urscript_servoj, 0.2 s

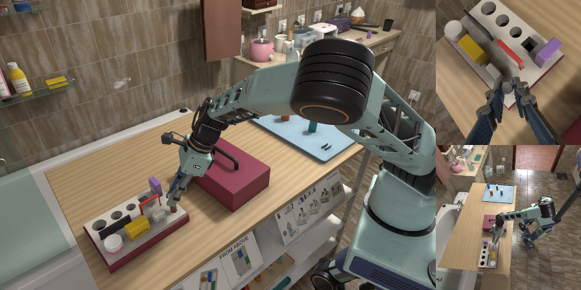R joints -60 49 -62 113 -90 -52 -95, 557 192 97, 33 33 -88, 69 -73 -1, 18. Torso joints 383. Base. Camera 126 610 706, 44 -67 -60, -85 -53 -3
servoj([-1.0474, 0.8472, -1.0818, 1.9801, -1.5754, -0.9122, -1.6663])
rq_move(222)
set_torso([0.383])
set_base([0.000, 0.000, 0.0000])

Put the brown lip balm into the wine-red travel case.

servoj([-1.0402, 0.8556, -1.0694, 1.9825, -1.5588, -0.9064, -1.6803])
rq_move(237)
